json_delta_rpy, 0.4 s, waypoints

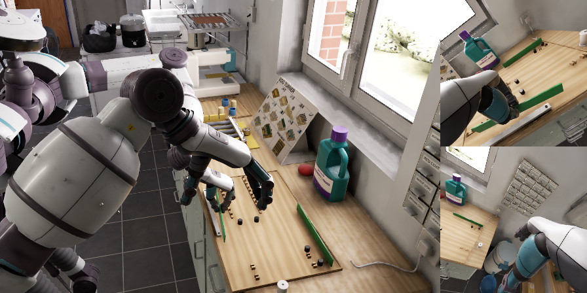R 621 -423 479, 0 0 -100, 100 0 0, 119, tips 21 -14 152, 30 130 154, 6 130 155. L 637 21 66, 1 -1 -100, -99 -14 -1, 0, tips 21 -48 153, 29 -66 155, 6 -68 154. Base. Camera 587 -962 922, 4 85 -52, 100 -4 1

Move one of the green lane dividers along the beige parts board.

{"right": {"position": {"x": -0.2, "y": -0.1, "z": 0.1}, "thumb": {"thumb_x": -0.1, "thumb_y": 0.1, "thumb_z": 0.0}, "index": {"index_x": 0.0, "index_y": -0.1, "index_z": 0.0}, "middle": {"middle_x": -0.1, "middle_y": 0.0, "middle_z": 0.0}}, "left": {"position": {"x": 15.2, "y": 9.1, "z": 34.4}, "thumb": {"thumb_x": 2.5, "thumb_y": -18.2, "thumb_z": -6.0}, "index": {"index_x": -0.5, "index_y": 13.2, "index_z": -5.0}, "middle": {"middle_x": -0.4, "middle_y": 5.1, "middle_z": -2.0}}, "base": {"forward": 0.2, "left": -0.1, "turn_left": 0.0}}
